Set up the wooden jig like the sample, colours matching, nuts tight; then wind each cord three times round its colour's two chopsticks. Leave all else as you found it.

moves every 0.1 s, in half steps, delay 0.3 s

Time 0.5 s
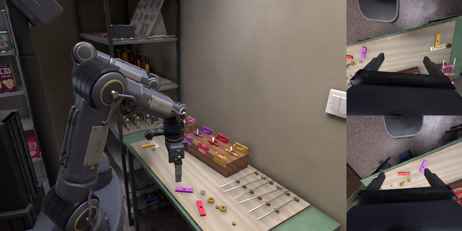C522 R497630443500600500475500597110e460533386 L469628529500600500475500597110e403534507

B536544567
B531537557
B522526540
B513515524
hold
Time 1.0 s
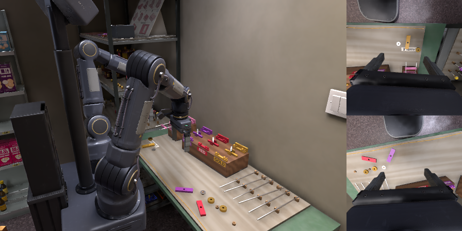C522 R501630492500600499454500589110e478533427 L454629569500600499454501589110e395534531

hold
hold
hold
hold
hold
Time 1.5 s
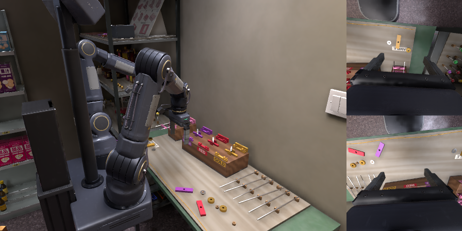C522 R500630499500600500450500587110e480533434 L450628573500600500450500587110e392534534

hold
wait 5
R510502493500500500460 L509500503503500501500
R525506486500500500460 L525500510507502500500
R551514476500500500460 L550502522516504502500
R574520466500500500460 L572502534524504504500
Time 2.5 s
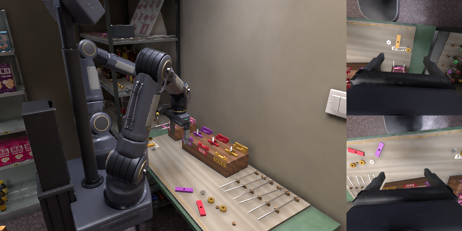C522 R501630499500600500450500587110e480533434 L451628575500600500450500587110e393534535

R594526458500500500460 L597504546531504504500
R609530451502500499460 L614504554535506503500
R619532444502500499460 L626502558541508504500
R620532446 L629502559541508504500
R620534446 L629500559542506506500
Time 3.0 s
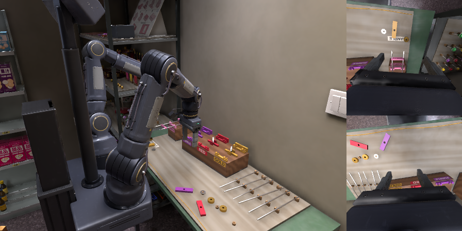C522 R518635492500600500450500587056e488536433 L468629583497598518453483586110e409536543

R618534447 L626500561542506506500
R619532444 L629500562542506506500
R617532445 L625500560539506505500
R616532448 L618502557538506506500
R613532450 L605508551535506506500
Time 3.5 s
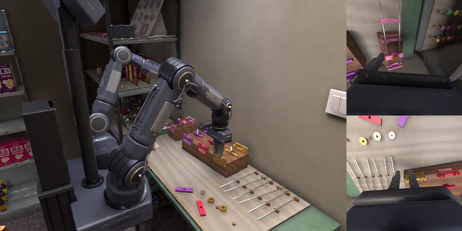C522 R549644479500600500450500587023e502544434 L501630599494586551460451577110e441547546

R600526456 L580532539527504504500
R583524463 L554556527518502502500
R551526476 L525574517510502501500
R526532488499502498500 L509580511
R508528497 L502568503
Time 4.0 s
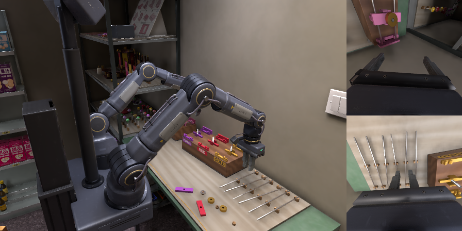C522 R578652466499600500450499587023e517558434 L528635611493568573466430562110e465566543

R502520499 L500552500
R497510499 L497538499500500500500
L496532501
L496516501
L497504499
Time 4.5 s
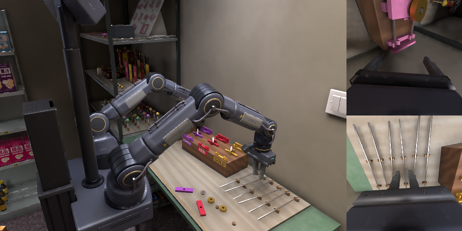C522 R584659464500600500451500587023e521562434 L530653613493566575466428560110e471575543

hold
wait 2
R499498498
hold
R496496498 L497496499
hold
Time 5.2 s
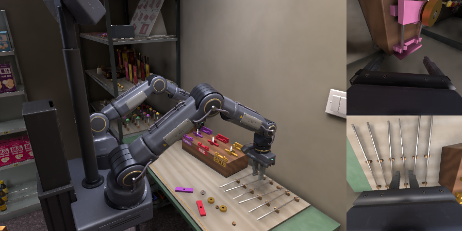C522 R583659464500600500451500587023e521562434 L530655613493566575466428560110e472576544

hold
hold
R500512500 L493510504
R500528500 L492522510
R501550502500498500500 L492534513
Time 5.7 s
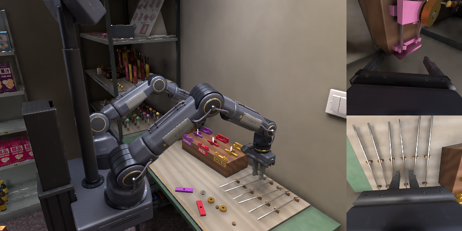C522 R583659464500600500451500587023e521562434 L530655613493566575466428560110e471576544

R501562502 L493536512
R500558500 L494532506
R499546498 L497524502
R498526501 L497512499
R497514499 L496506501
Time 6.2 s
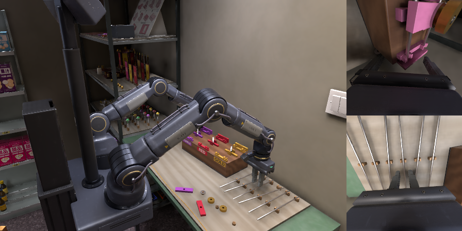C522 R584671464500600500450500587023e525568436 L529663615493566575466428560110e473580545

L497502499
hold
R498498501500500500477
hold
hold
hold
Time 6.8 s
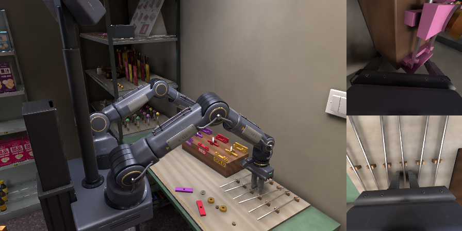C522 R584675464500600500450500587023e526570437 L529665615493566575466428560110e473581545

hold
hold
hold
hold
R497484499 L499502498497502499500
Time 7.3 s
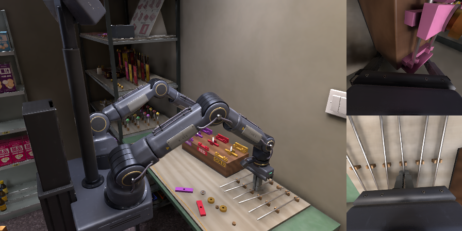C522 R584675464500600500450500587004e526570437 L529665615493566575466428560110e473581545

R493468504 L501506497492506498500
R479448526500498500500 L503508493488508496500
R461436550500496500500 L505510490482508495500e481494526
R443426573500494500500 L506510487481508496500e480496528
R431424588500492500500 L503510486479506497500
R427424593500492500500 L502512482480506499500
R430426591500494500500 L501510483482504498500
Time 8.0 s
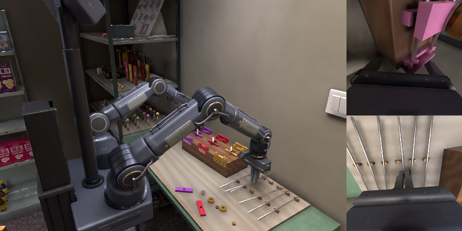C522 R579664471500600500448500586004e519562439 L530666614498573569467435568110e470579550

R440438577501494502500 L501510483480506499500
R454454558 L501512483479508501500
R471482536 L500512481482510502500
R483508518500498500500 L500510481484512501500
R492522505 L497508481487518502500
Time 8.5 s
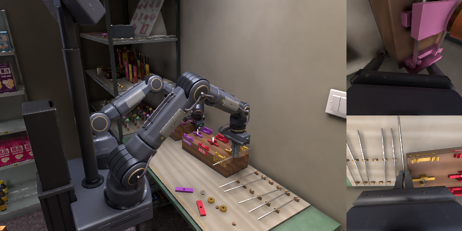C522 R562647493500600500443500582004e509553446 L531668611503583555470448580110e466579555

R497520502 L496508483489522502500
R499512498 L495506484496522501500
L493502486500520500500
L496500486503518501500
L496500491503514501500
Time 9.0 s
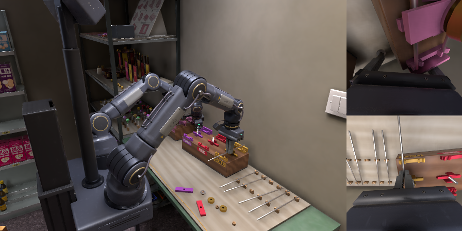C522 R559649497500600500442500582004e509554448 L531670607509589544482458589110e461577559

L497490495
L498476497501504502500
L498458497
L494444494
L485424491
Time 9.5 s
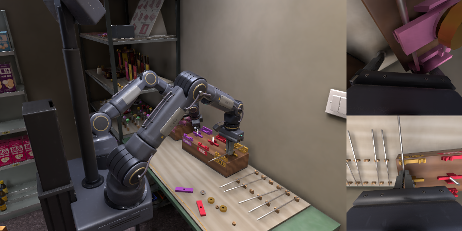C522 R559649497500600500442500582004e509554448 L530668605514589544493457590110e459573559

L477410486499496498482
L462410479497486495500
L449428469492472491500
L428450459487452484500
L408464450482434480500e438442481
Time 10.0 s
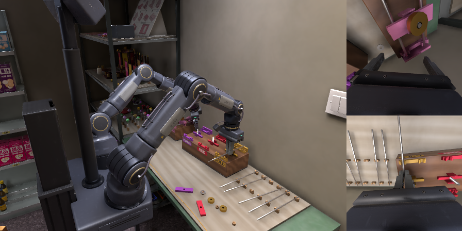C522 R559649496500600500442500582004e509554448 L526649603514589544489458590110e450561556

L394484443480422477500
L384496439480414477500
L381502439481412479500
L380502437482412480500
L378502437484408482500
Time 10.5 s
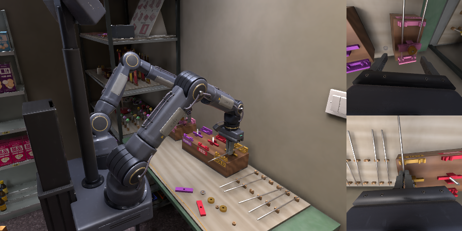C522 R559649497500600500442500582004e509554448 L505642591508592537441474576092e434546550

L379502438486410485500
L382502441490412488500
L389504443491416489500
L404512448492428491500
L423526459494442494500
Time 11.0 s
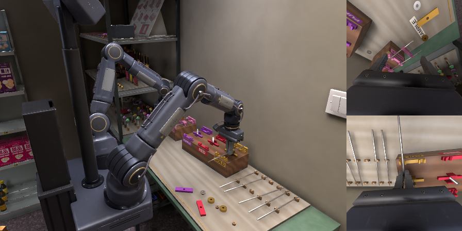C522 R559649496500600500442500582004e509554448 L475642576498596527401494513092e416536541

L452556474496462498500
L471582485497478499500
L488588493
L495572496
L498550497e549520520
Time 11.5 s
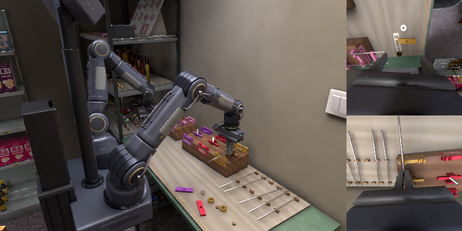C522 R559649496500600500442500582004e509554448 L456651566492598519407500462092e413535540

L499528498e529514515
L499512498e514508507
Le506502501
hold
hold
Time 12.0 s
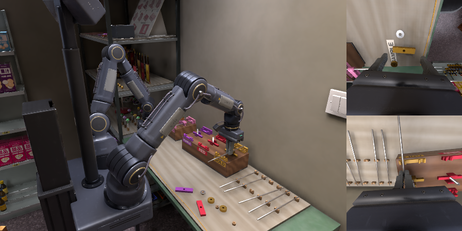C522 R559649497500600500442500582004e509554448 L455665565492598518408499461092e424539544

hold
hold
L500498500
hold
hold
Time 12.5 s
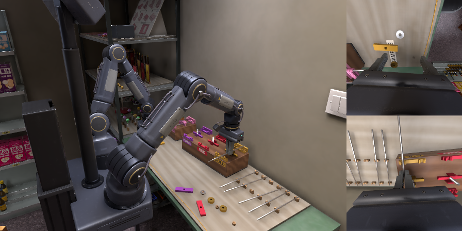C522 R559649497500600500442500582004e509554448 L455665565492598518408500461092e424539544

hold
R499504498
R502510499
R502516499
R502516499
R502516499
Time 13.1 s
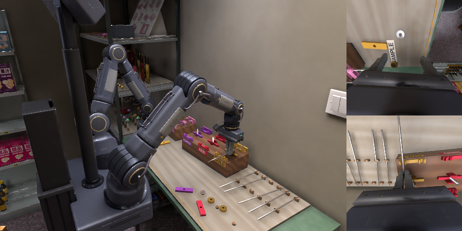C522 R559650497500600500442500582004e509555448 L455665566492598518408500461092e424539544

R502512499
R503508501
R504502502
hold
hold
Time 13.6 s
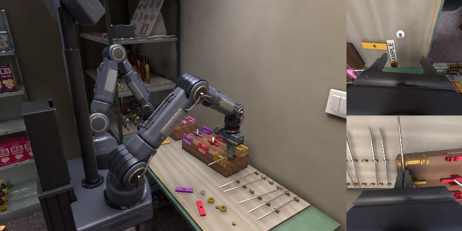C522 R560654497500600500442500582004e511557449 L455665566492598518408499461092e424539544

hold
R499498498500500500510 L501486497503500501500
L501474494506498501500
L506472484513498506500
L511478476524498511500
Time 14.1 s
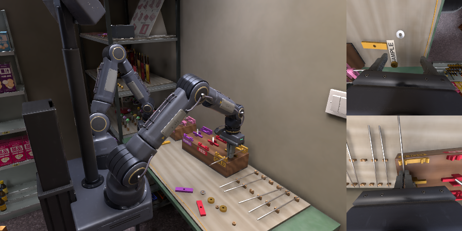C522 R561654497500600500442500582004e511557450 L455664566491598519408499461092e423539544

R499488498 L514488474529498512500
R501474497 L513498480528498510500
R503450493 L510508489516498506500
R509436485500502500509 L514514500
R525444465 L533512517
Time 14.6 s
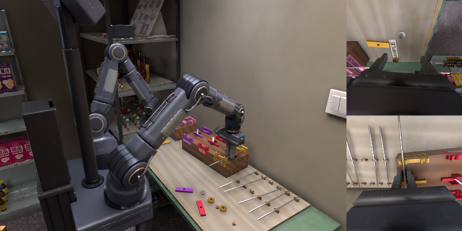C522 R561652497500600500442500582014e511556449 L458660561484592537409500459092e431537535

R541468442500502500500 L552508528500500500500
R560496420500504500500 L561506534
R572514405500504500500 L560506533e535526520
R577524398500504500500 L540508521e527522516
R575524399500504500500 L518510510e520514509
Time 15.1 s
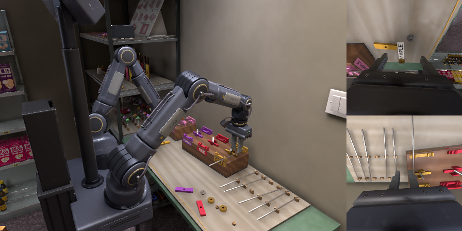C522 R571642484500600500444500583023e511554442 L470663567482591539409500458092e440542536

R578524397499504498500 L504508502e511508502
R578524397499504498500
R578524397499504498500
R576522400500506500500
R564520415
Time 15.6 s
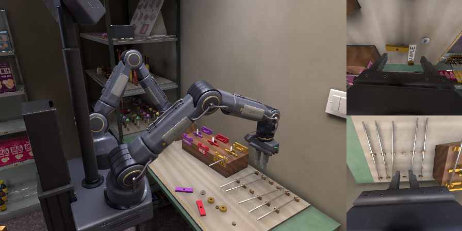C522 R589649461500600500447500585023e521562433 L474665569482591539409500458092e444545538

R550518434
R532522458499502498500
R515530479
R503528493
R499520498
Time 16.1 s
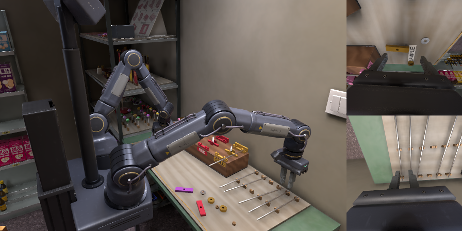C522 R605655440499600500450500586023e531576426 L474665569482591539409500458092e444545538

R497508499
R497502499
hold
hold
hold
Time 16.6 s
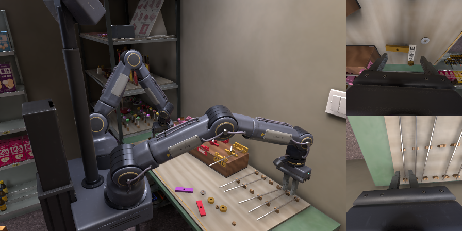C522 R606659440500600500450500587023e532578426 L474665569482591539409500458092e444545538

hold
R497498502 L498500501
R495498503
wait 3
R499510498
R500526500
R500548500
R501560502502500499500
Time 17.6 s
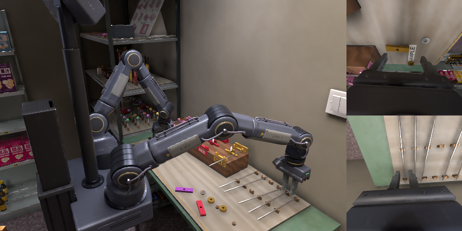C522 R605659440500600500450500587023e532578426 L474665569482591539409500458092e444545538

R498558501
R498546501
R500526500
R499514498
hold
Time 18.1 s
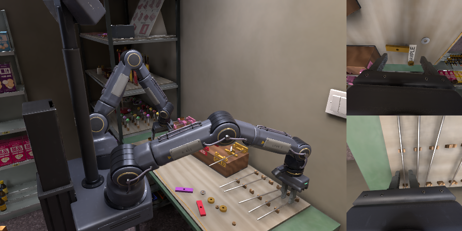C522 R606672440500600500450500587023e534585426 L474665569482591539409500458092e444545538

hold
hold
R498498501500500500477
hold
hold
hold
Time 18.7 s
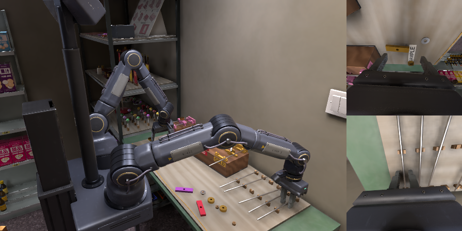C522 R606675440500600500450500587023e535586426 L474665569482591539409500458092e444545538

hold
hold
hold
hold
hold
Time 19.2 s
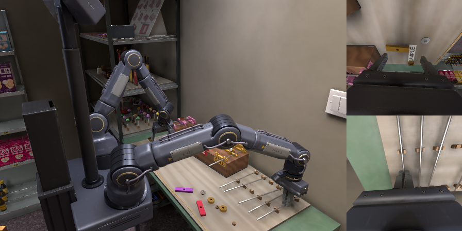C522 R606675440500600500450500587004e535586426 L474665569482591539409500458092e444545538

hold
R496484501
R493470504500496500500
R483460514499480498500
R470462524500462500500
R456466536500442500500
R445468548500426500500
R435468554500414500500
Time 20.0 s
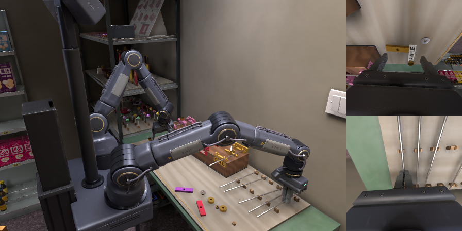C522 R604670442500600500442500582004e532580426 L474665569482590539409500458092e444545538

R429466560500406500500
R431468559500406500500
R429466560500406500500
R431466559500406500500
R431468559500406500500
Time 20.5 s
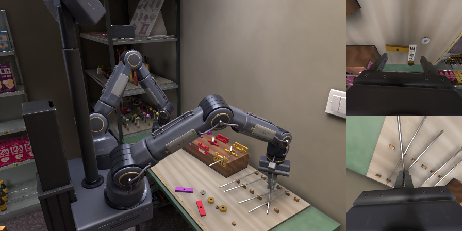C522 R590662455500600500403500524004e525566426 L474665569482591539409500458092e444545538

R431468559500406500500
R428468559500406500500
R429466560500406500500
R433468558500408500500
R431468559501406502500
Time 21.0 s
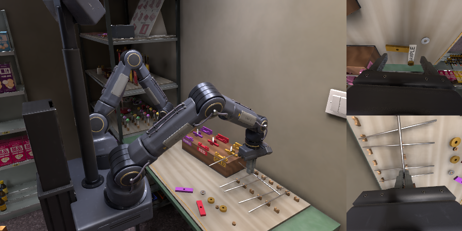C522 R570653472500600501422501437004e518557425 L474665569482591539409500458092e444545538

R429468560501404502500 L497498499
R429466560500404500500
R431466559500406500500
R435470554500414500500
R444476546500424500500
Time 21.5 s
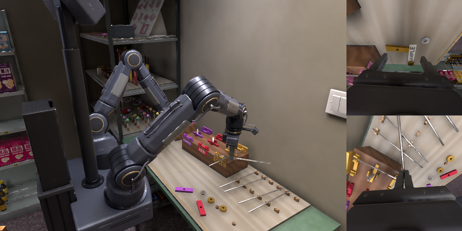C522 R555646486500600501486501401004e515554426 L474665569482591539409500458092e444545538

R453486538500438500500
R465500527500454500500
R481526515500476500500
R492546505500490500500
R497544499
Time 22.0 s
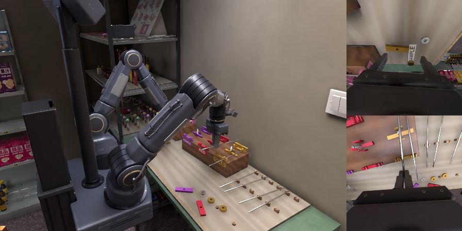C522 R541640498500600500551500414004e514554430 L474665569482591539409500458092e444545538

R499526498
R499512498
hold
hold
hold
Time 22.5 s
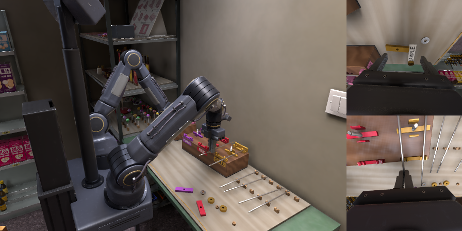C522 R539649499499600500558500418004e517557432 L474665569482591539409500458092e444545538

hold
hold
R501498497
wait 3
R501504497
R502512499
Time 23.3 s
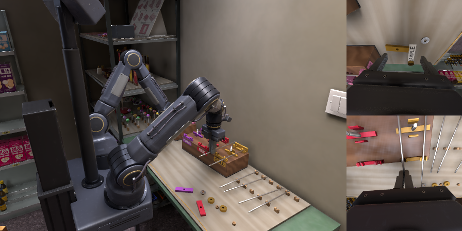C522 R539649499500600500558500418004e517557432 L474665569482591539409500458092e444545538

R502518499502500499500
R502516499
R502516499
R503514501
R504508502
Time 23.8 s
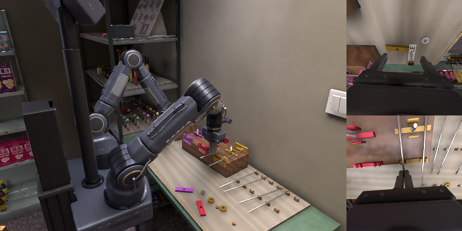C522 R540652499500600501558500418004e518558432 L474665569482591539409500458092e444545538

R504502502
hold
hold
hold
R499498498500500500510 L506506506503500501500
